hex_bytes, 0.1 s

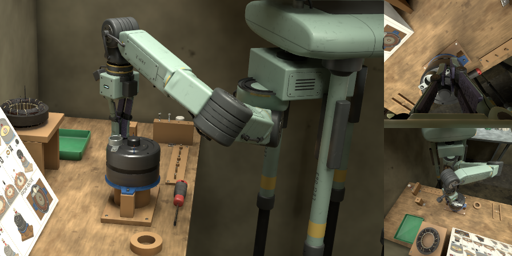R -146 585 1475, 0 100 0, 66 0 75, 8. Base. Camera 768, 2 36 93, 100 -6 0

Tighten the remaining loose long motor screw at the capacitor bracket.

80580E8008057FDA78F44800800800
